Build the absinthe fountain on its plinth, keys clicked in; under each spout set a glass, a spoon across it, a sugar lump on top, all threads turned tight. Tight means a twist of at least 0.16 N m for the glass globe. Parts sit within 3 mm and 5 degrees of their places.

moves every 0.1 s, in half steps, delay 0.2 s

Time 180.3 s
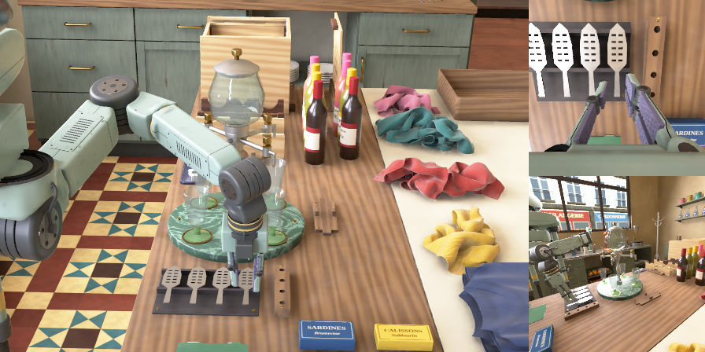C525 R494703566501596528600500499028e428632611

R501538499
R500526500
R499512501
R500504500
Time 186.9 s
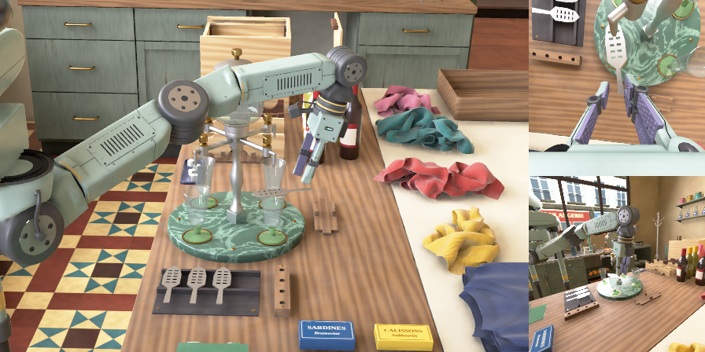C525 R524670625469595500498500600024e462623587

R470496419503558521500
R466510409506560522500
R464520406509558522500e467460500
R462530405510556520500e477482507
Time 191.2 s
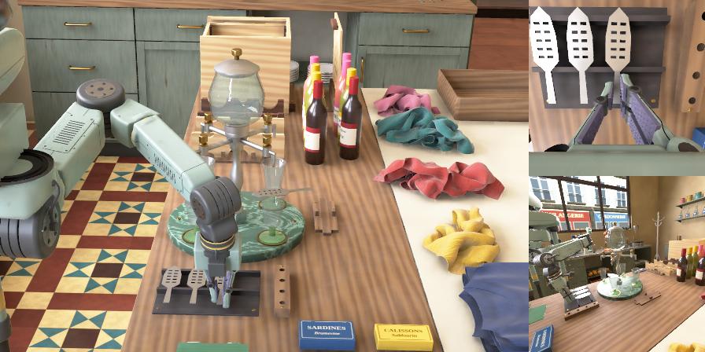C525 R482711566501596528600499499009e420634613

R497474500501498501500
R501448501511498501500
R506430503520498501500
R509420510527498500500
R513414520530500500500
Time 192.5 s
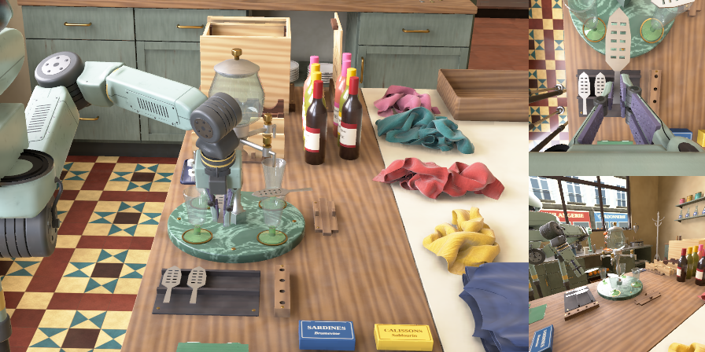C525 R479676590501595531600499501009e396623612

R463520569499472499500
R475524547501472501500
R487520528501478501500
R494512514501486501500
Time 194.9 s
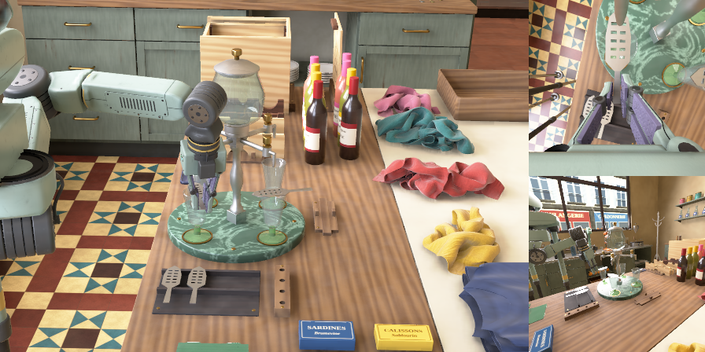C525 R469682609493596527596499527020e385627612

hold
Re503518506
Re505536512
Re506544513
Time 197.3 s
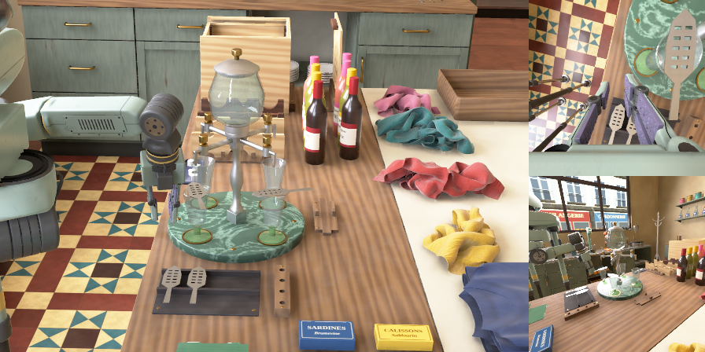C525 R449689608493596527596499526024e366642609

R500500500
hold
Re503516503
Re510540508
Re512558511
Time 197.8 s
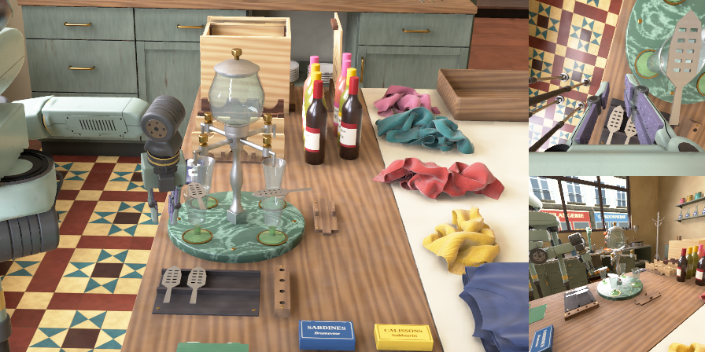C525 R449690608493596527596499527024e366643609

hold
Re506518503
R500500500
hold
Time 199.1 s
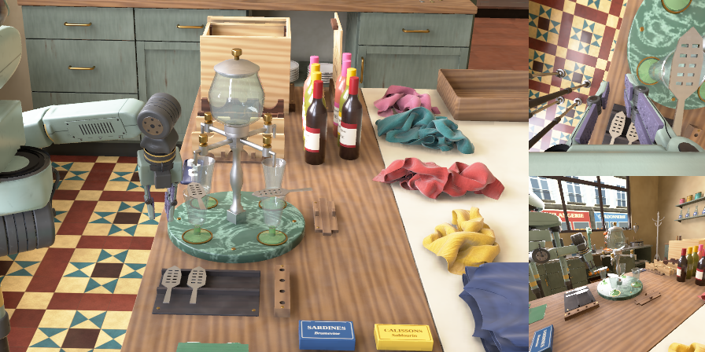C525 R446690614493596527596499527024e364651617

B478534500
B475537500
B473540500
B472541500
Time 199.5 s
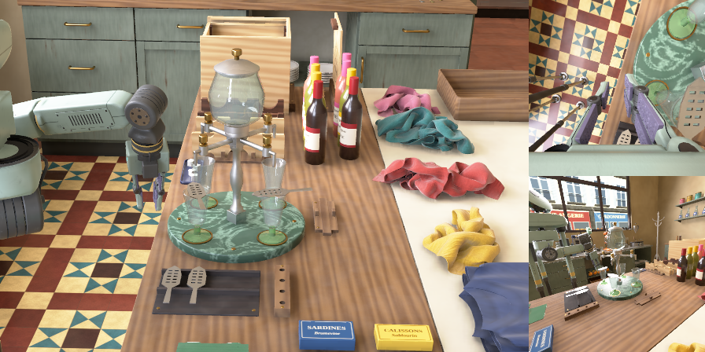C525 R436690628493596527596499527024e355651631

B471543499
B470544499
B471544500
B471544500
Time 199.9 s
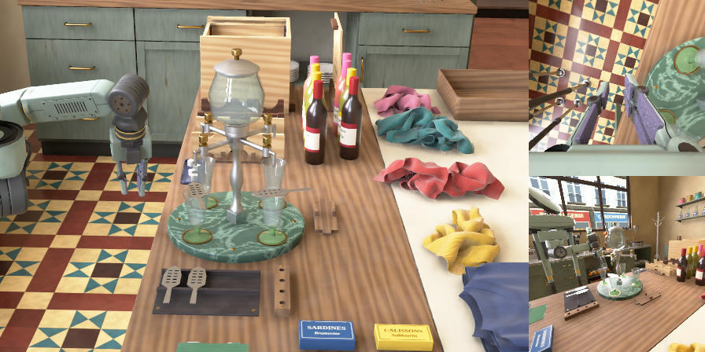C525 R424690646493596527596499527024e343652649

B472542500
B473540500
B474538500
B477535500
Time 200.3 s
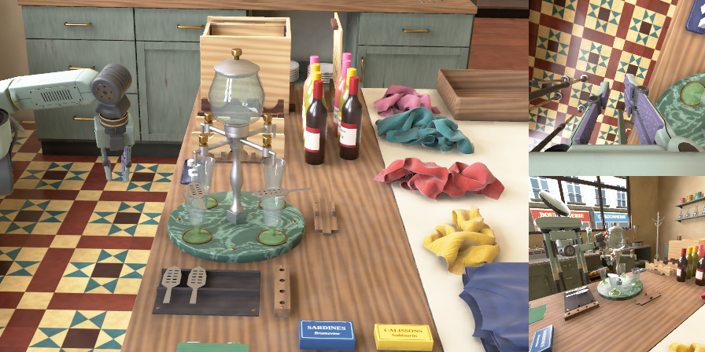C525 R412690664493596527596499527024e331652667

B480530500
B482527500
B485522500
B489517500
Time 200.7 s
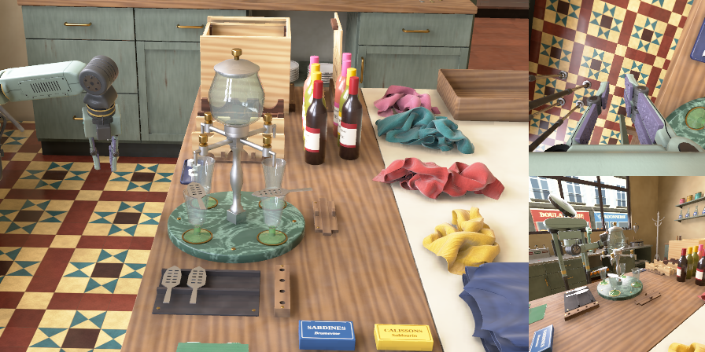C525 R403690678493596527596499527024e322652680

B492511500
B496506500
hold
hold
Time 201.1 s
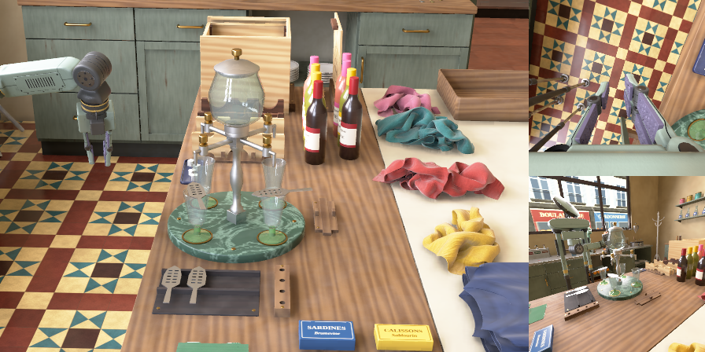C525 R400690683493596527596499527024e318652685

hold
hold
hold
E498500
E482500
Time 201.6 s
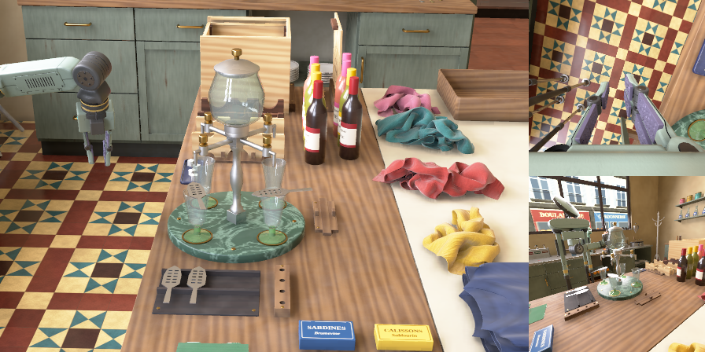C525 R400690683493596527596499527024e318652685

E453500
E423500
E407500
E412500
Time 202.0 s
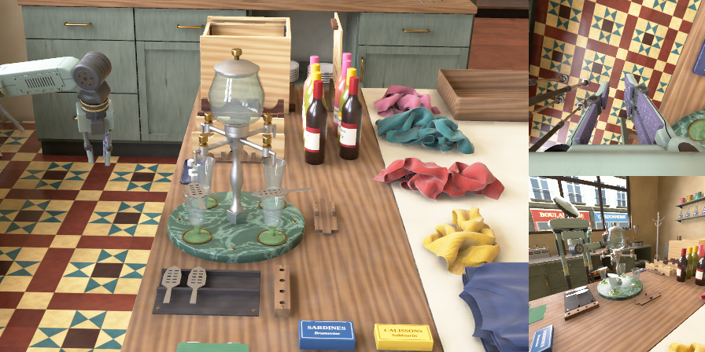C525 R400690683493596527596499527024e318651685

E438500
hold
hold
hold
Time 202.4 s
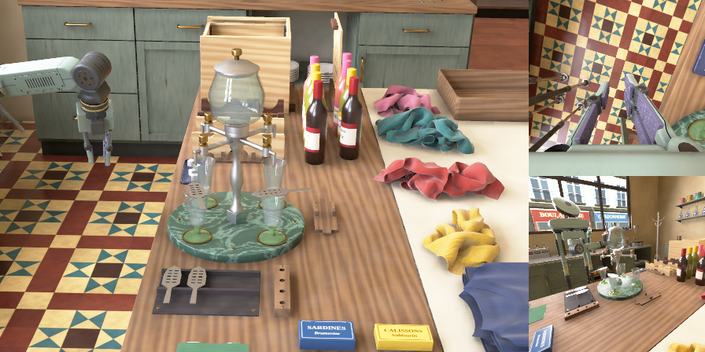C525 R400690683493596527596499527024e318652685

hold
hold
hold
R507498488500500500504e502474501
R517500472500502500500e512452502
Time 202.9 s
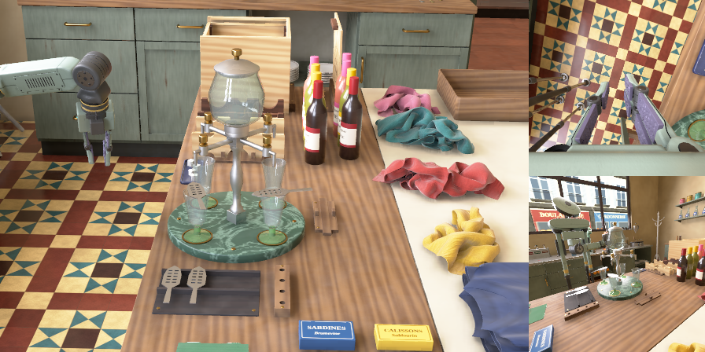C525 R400690683493596527596499527024e318652685

R532504450500504500500e531422503
R544508429500506500500e553396501
R552508415500510500500e572388497
R553506405500512500500e591422502
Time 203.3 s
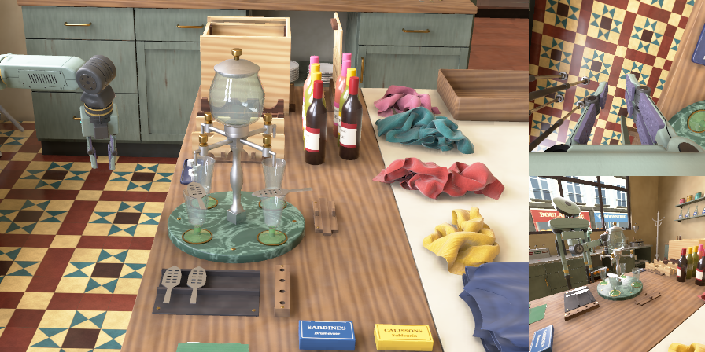C525 R406690673494596528597499524028e325636686

R555506401500514500500
R557508400500516500500
R558510402500514500500e626502507
R560512405498512499500e629512499
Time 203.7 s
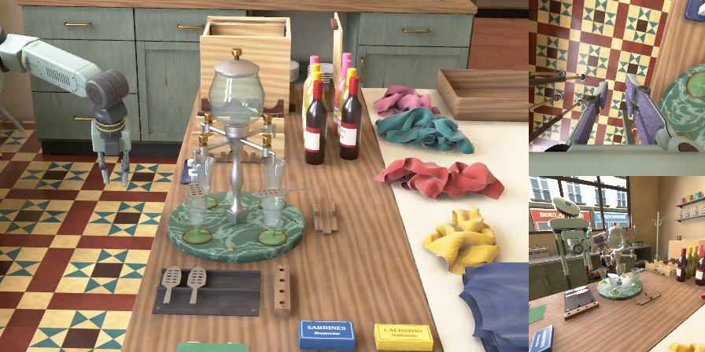C525 R418692653496595529599500515028e347624687

R561512406498508499500e631506488
R562512404498506499500
R560512405498506499500
R560510403498506499500
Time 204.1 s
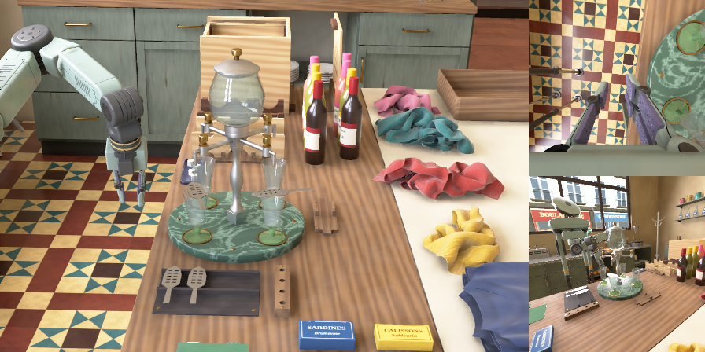C525 R430694633498596529600500508028e375625684

R560510403498504499500
R558510402498504499500
R558508402498504499500
R556508402498504499500e596514427
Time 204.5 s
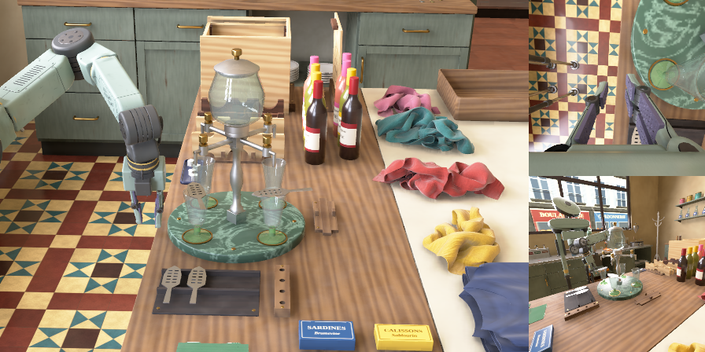C525 R443697612498596529600500505028e400624673

R556508403498504499500
R554508403e576500418
R555508399499504497500e570496411
R554508403499504497500
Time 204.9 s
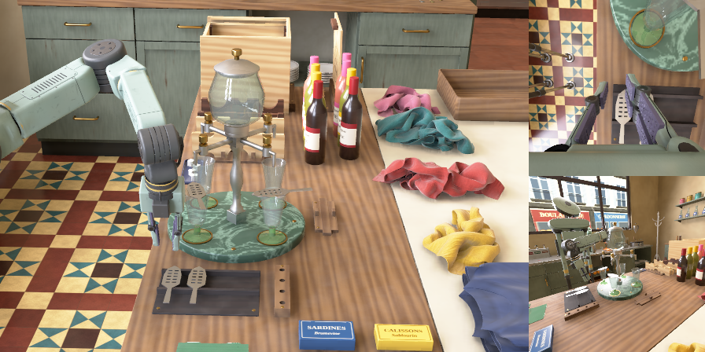C525 R455698592499596528600501503028e419626656

R551508406498504499500
R544510418
R532508437
R521508461
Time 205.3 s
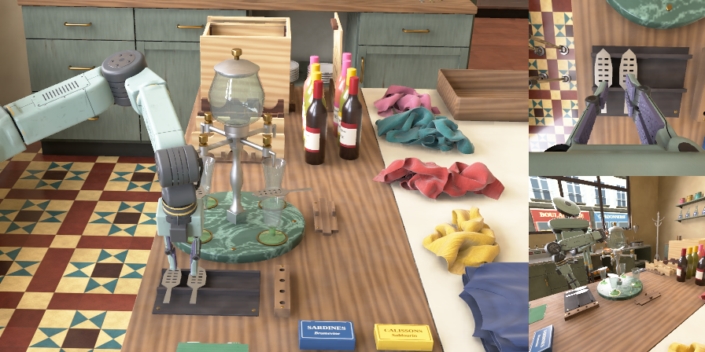C525 R465700572499596528600501500028e431628637

R510504485
hold
hold
R500500500
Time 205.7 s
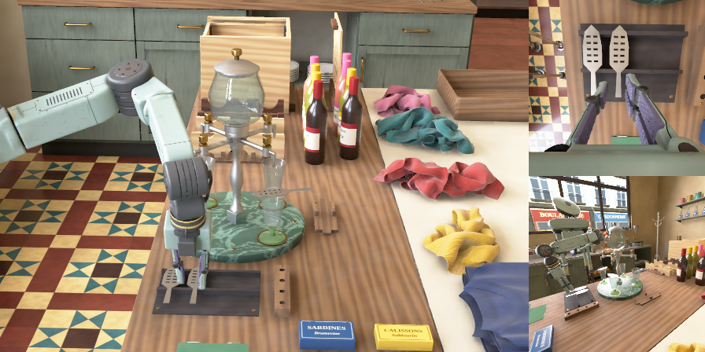C525 R468701567500596528600500500028e433629632

hold
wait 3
R503508499500502500500
R503520497
R503536497
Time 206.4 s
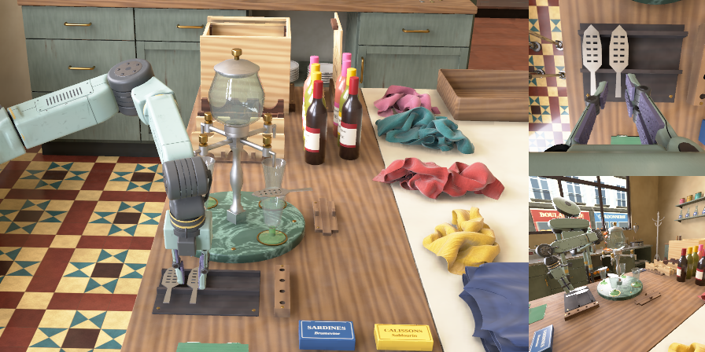C525 R468702567500596528600500500028e434629632

R503544497
R503540499
R501528498
R498514499
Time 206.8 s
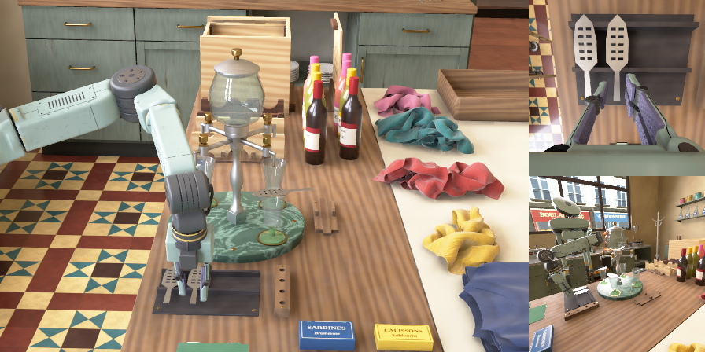C525 R469709566500596528600500499028e435633631

R500504500
R500502500500502500500
R500502500500502500472
hold
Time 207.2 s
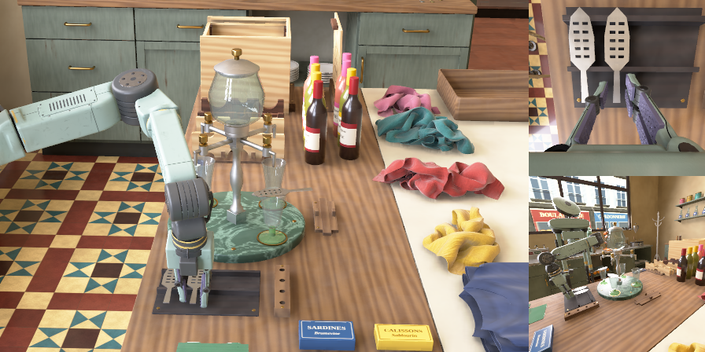C525 R468711566500596528600500499028e435634631

hold
hold
hold
hold
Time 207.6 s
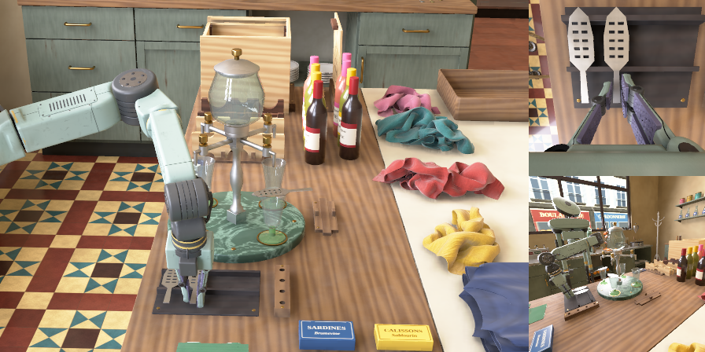C525 R468711566501596528600500498010e435634631

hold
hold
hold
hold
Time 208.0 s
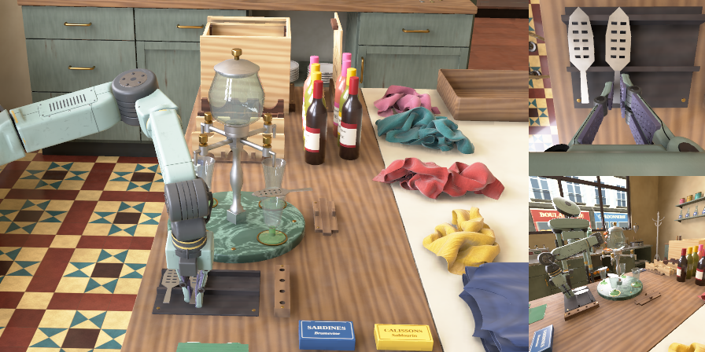C525 R468711566500596528600500498009e435634631

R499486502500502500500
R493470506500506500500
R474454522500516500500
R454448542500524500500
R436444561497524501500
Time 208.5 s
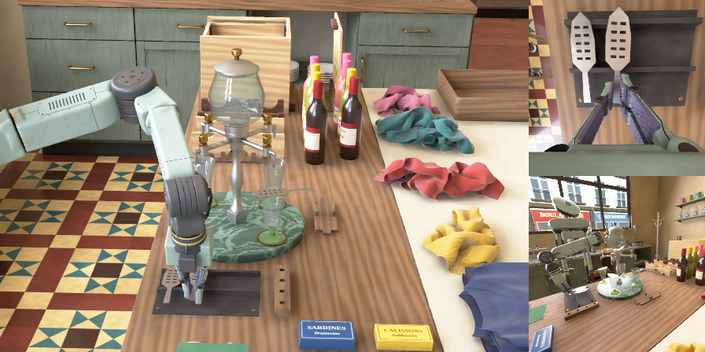C525 R468707567501596527600500495009e433630634

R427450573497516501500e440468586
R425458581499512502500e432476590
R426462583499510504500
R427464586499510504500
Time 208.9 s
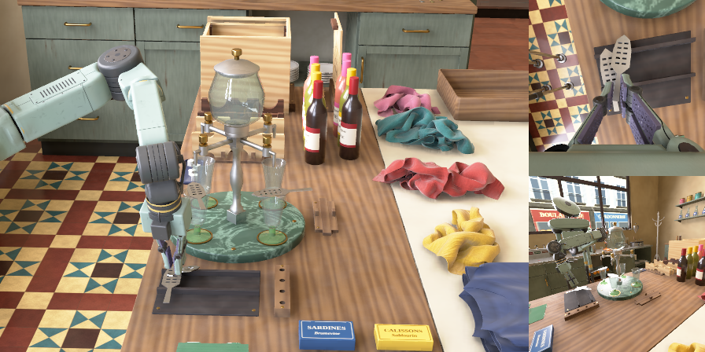C525 R454697580506597525598499481010e421623652

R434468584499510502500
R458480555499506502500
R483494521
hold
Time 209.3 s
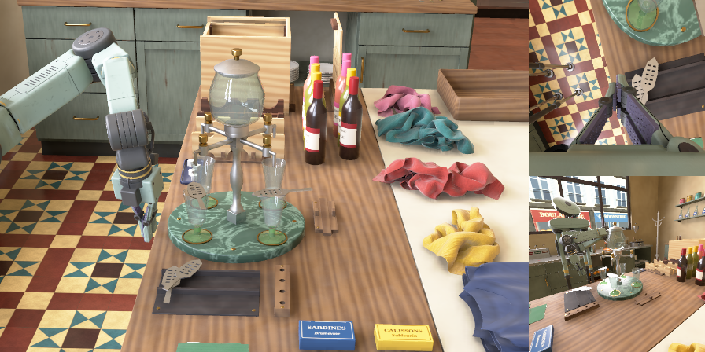C525 R440690597508597524596499473000e404620667

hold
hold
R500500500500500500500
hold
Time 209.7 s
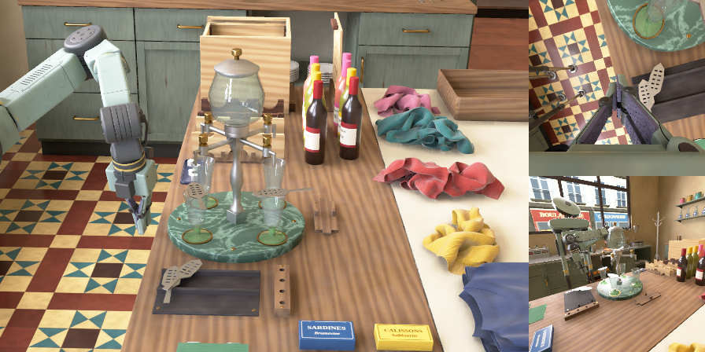C525 R439689598507597523596500473000e404620668

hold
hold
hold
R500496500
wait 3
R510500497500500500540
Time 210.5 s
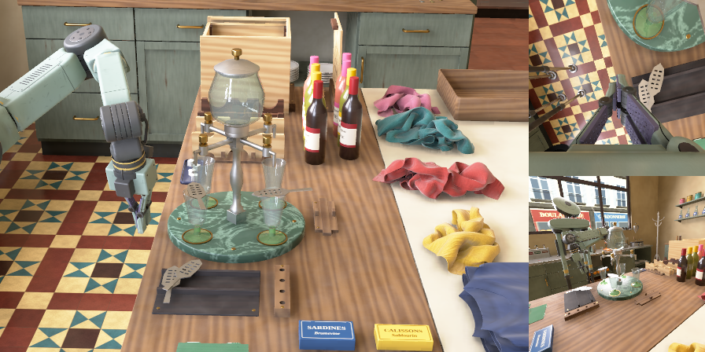C525 R439689598507597523596500473000e404620668

R524502494503498499500
R545504489507496498500
R563510485511494498500
R578518485517492496500
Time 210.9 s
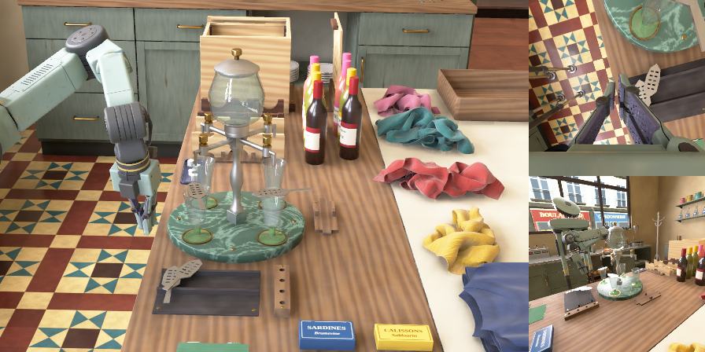C525 R444689596507596526597500474012e407619664

R585528489522490493500
R576538497519492494500
R561546504512494496500
R538540508
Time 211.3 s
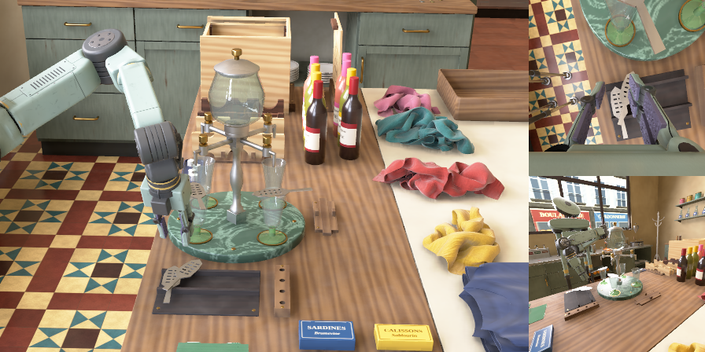C525 R460695594507592538598501481040e419620651

R519528507503500497500
R505514504
hold
R499500502500500500500
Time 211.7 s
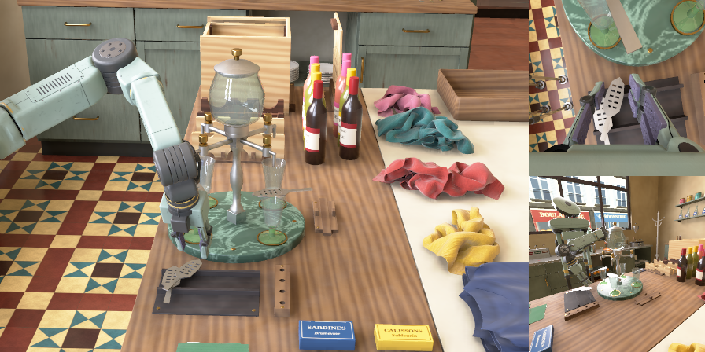C525 R466701595508591542598500482040e423623649

hold
R500500500
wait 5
R500502500
hold
hold
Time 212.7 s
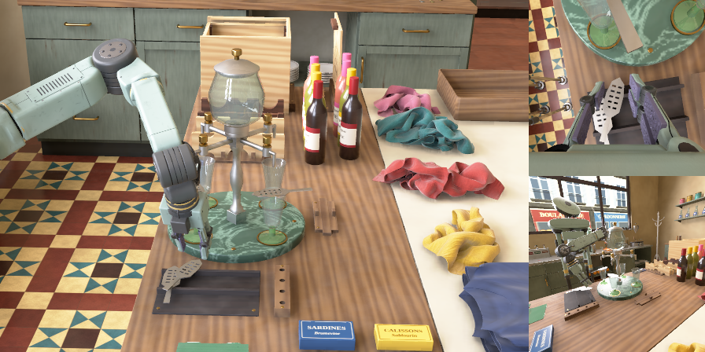C525 R466701596508591542598500482040e423623649

hold
R502506505
R504516512
R504528517
R503534516
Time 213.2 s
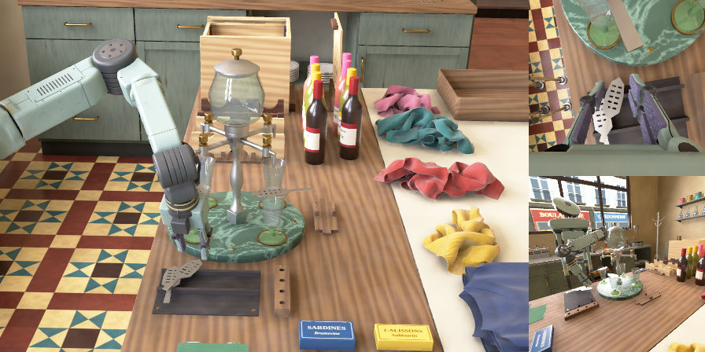C525 R466702596508591542598500482040e423624649

R501532509
R500526504
R500514500e504514501
hold
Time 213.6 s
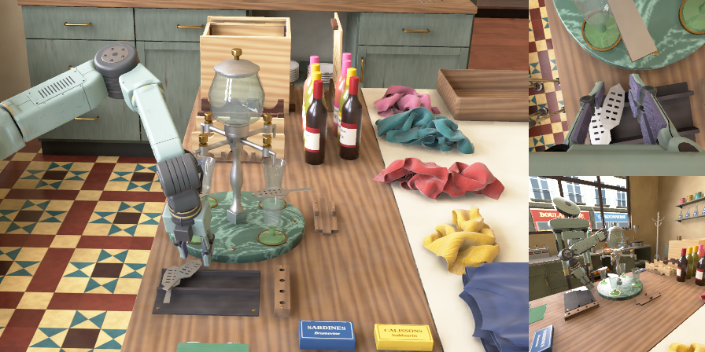C525 R467709599508591542598500482040e423627651

hold
R500500500500500500484
hold
hold
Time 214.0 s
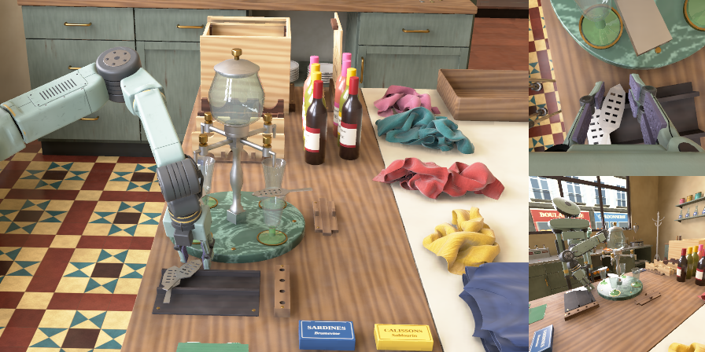C525 R467710599508591542598500482040e423628651

hold
hold
hold
hold
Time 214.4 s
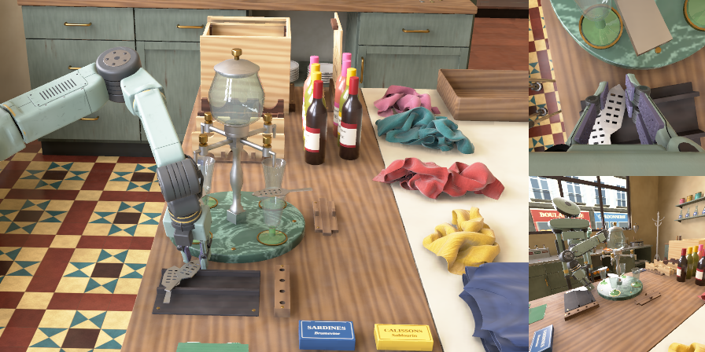C525 R467710599508591542598500482027e423628651

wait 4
R500492500
R500484500
R503482499500498500500
R507486494500496500500
R513492488500494500500
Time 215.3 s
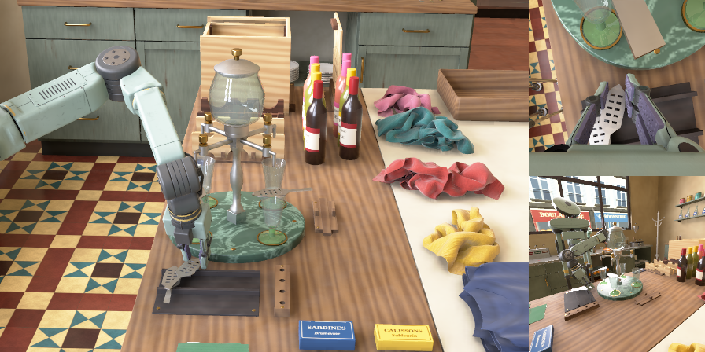C525 R467708599508591542598500482027e423627651

R518496481500490500500
R524498477500486500500
R526500476500486500500
R527504474500486500500
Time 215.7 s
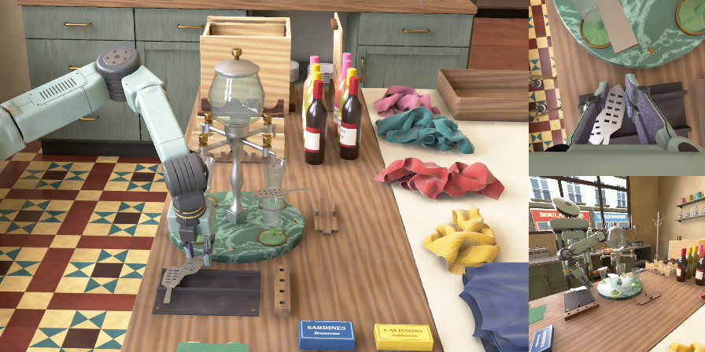C525 R470706596505591542599500488027e426627646

R524508475500488500500
R517510483501492498500
R510512491501496498500
R504510495
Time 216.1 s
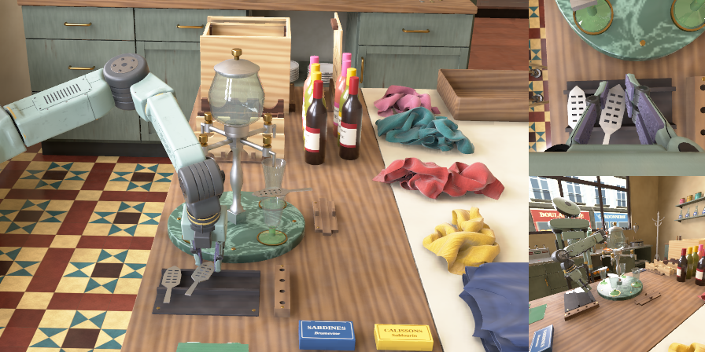C525 R475707591501591542600501497027e430630640

R503508499
hold
hold
hold
